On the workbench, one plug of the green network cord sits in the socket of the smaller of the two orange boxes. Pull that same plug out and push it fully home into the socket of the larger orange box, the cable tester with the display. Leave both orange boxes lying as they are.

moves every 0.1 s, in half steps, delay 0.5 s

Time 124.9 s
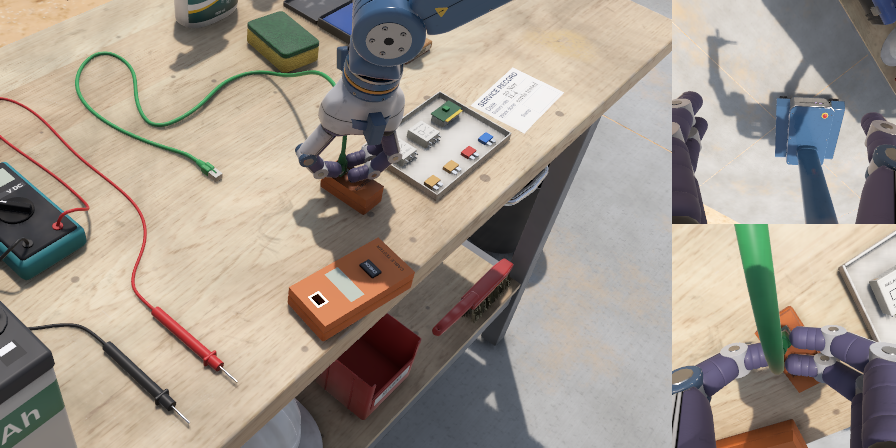C547 R517658419492599511594504534007t500486630i512512631m488507631e592552404 L521611248500600500492500600126t500575645i512426647m488426647e605536255

Ri500476485
Rt500521484i500475484m500492495
Ri500474484
hold
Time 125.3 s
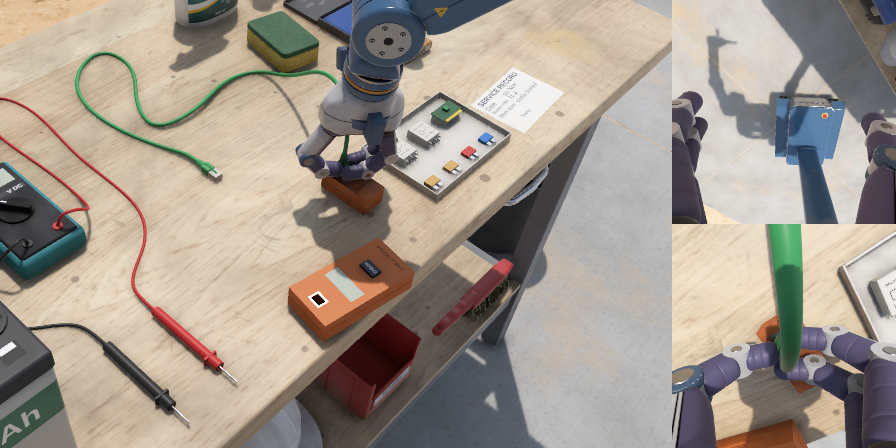C547 R517658419492599511594504534000t500489629i512513632m488498625e592552404 L521611248500600500492500600126t500575645i512426647m488426647e605536255

hold
R507500505509502506500
R507502505517502511500i500473483m500492495
R507504505521500512500
R507504505524500509500
R508504507526500509500
R506504507526500509500
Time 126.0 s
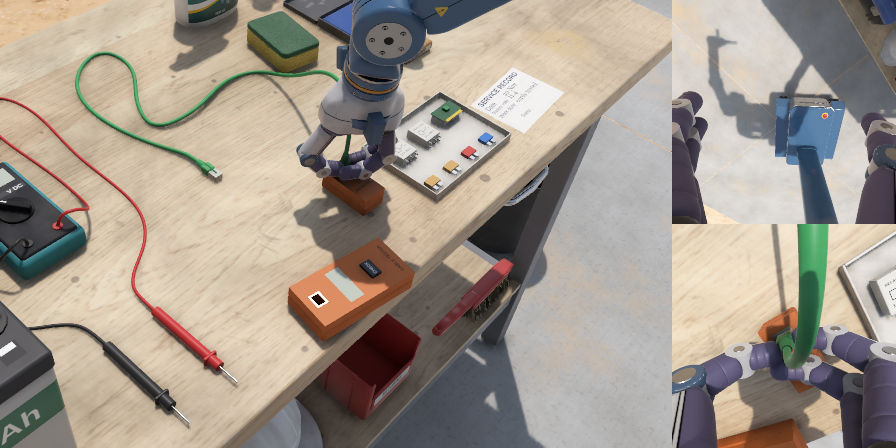C547 R517657419491599512594504534000t500490629i512514632m488497625e593552404 L521611248500600500492500600126t500575645i512426647m488426647e605536255

R506504507526500509500
R505504505524498509500
R507504505524498509500t500521483i500473481m500492494
R507506505524498509500
